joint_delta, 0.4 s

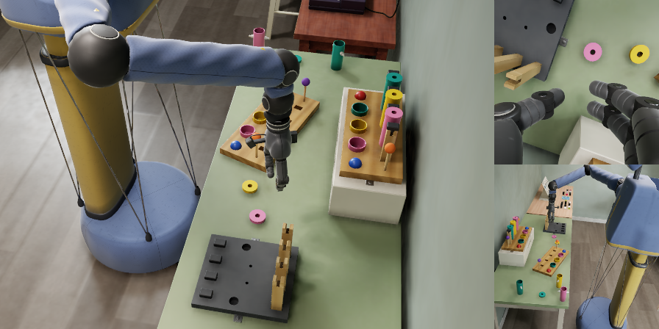R joints 95 58 -114 105 -70 -6 20, 714 -441 206, 5 -3 -100, -44 90 -5, 31, tips 0 -28 177, 15 26 178, -15 26 178. Torso joints 873. Base. Camera 946 -1529 1353, -20 68 -70, 96 29 1

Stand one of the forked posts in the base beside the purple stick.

R490509511382495557545501t500500500i500501500m500501500 T503
